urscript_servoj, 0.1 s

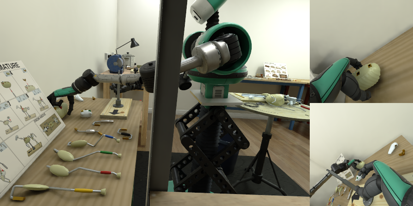R joints 4 39 -12 100 125 -37 0, 480 -125 963, 0 100 -6, 100 0 1, 30, tips 15 25 124, 24 69 126, 6 69 125, -10 41 66, -21 39 59. L joints 69 16 -74 55 22 -49 61, 719 107 887, 26 1 -97, -96 -9 -26, 74, tips 15 -2 124, 24 -91 125, 6 -91 125, -10 -40 66, -21 -39 60. Torso joints 290. Base. Camera 318 995 1190, -5 -96 -26, -100 3 7
servoj([0.0700, 0.6760, -0.2137, 1.7407, 2.1742, -0.6524, 0.0081]) # right
rq_move(176) # right
set_thumb([0.015, 0.025, 0.124]) # right
set_index([0.024, 0.069, 0.126]) # right
set_middle([0.006, 0.069, 0.125]) # right
set_ring([-0.010, 0.041, 0.066]) # right
set_little([-0.021, 0.039, 0.059]) # right
servoj([1.2120, 0.2840, -1.2889, 0.9671, 0.3769, -0.8633, 1.0707]) # left
rq_move(59) # left
set_thumb([0.015, -0.002, 0.124]) # left
set_index([0.024, -0.091, 0.125]) # left
set_middle([0.006, -0.091, 0.125]) # left
set_ring([-0.010, -0.040, 0.066]) # left
set_little([-0.021, -0.039, 0.060]) # left
set_torso([0.290])
set_base([0.000, 0.000, 0.0000])

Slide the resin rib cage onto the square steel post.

set_thumb([0.015, 0.025, 0.125]) # right
set_little([-0.022, 0.039, 0.059]) # right
servoj([1.2121, 0.2846, -1.2891, 0.9684, 0.3761, -0.8641, 1.0717]) # left
rq_move(76) # left
set_thumb([0.015, -0.009, 0.124]) # left
set_index([0.024, -0.086, 0.125]) # left
set_middle([0.006, -0.086, 0.125]) # left
set_base([0.000, 0.000, 0.0001])
